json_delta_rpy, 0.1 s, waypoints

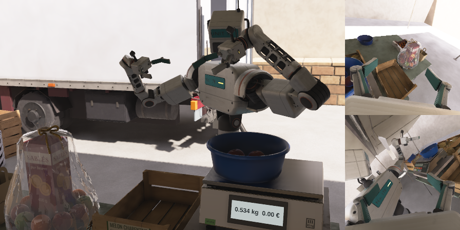R 394 -99 422, -40 91 -7, 84 34 -42, 144. L 445 457 478, 90 0 -45, 2 -100 5, 144. Camera 1155 1763 657, -39 -89 -24, -91 41 -3

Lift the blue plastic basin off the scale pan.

{"right": {"position": {"x": -0.1, "y": 0.4, "z": 0.4}}, "left": {"position": {"x": 4.4, "y": 80.0, "z": -34.1}, "rotation": {"roll": -3.8, "pitch": 5.4, "yaw": 16.5}}}
